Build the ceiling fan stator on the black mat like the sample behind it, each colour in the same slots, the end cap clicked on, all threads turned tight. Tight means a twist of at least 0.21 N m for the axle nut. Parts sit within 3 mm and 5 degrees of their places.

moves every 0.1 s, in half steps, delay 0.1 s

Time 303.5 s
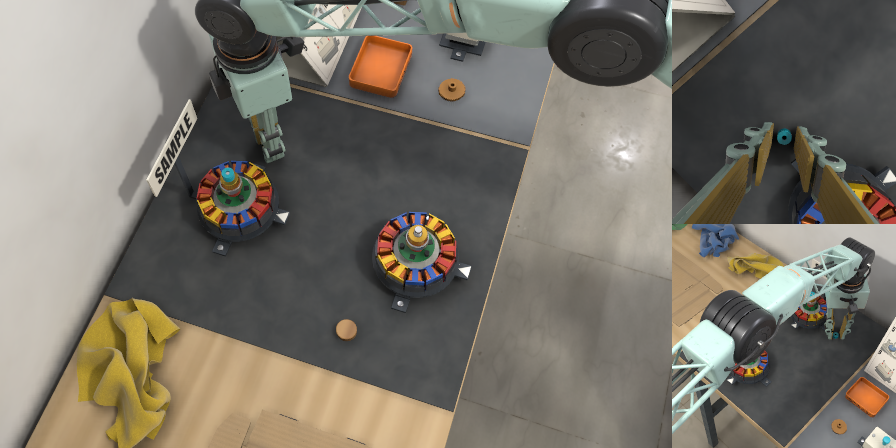C563 R458777428500600500540500409031e567664393

R500502500500500500478
hold
R500500500
hold
hold
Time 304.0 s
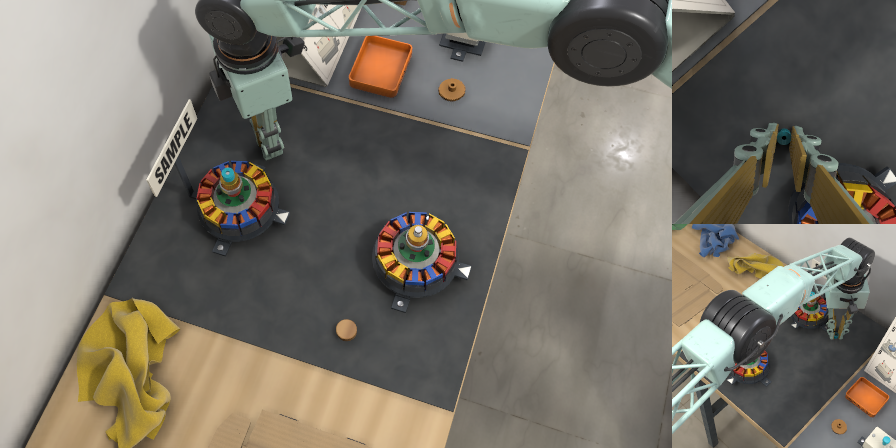C563 R458777428500600500540500409018e567664393

hold
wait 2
R501490498
R503476497
R514452486
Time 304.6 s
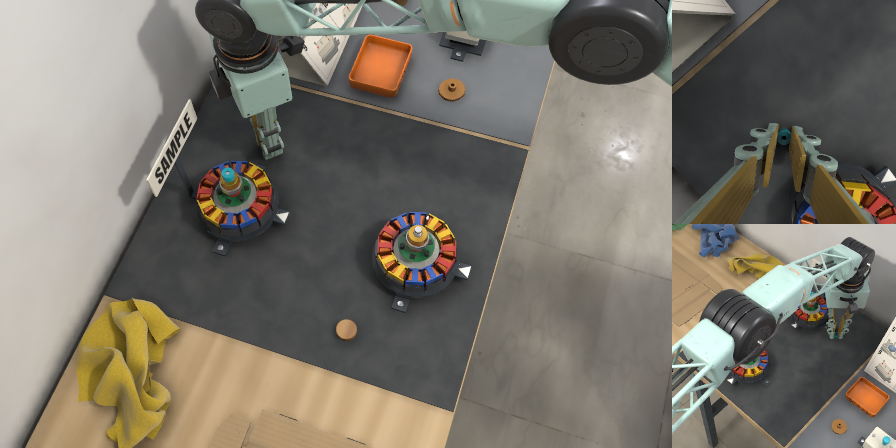C563 R458776428500600500540500409017e567663393

R527436476
R541426462
R548428455
R554430451
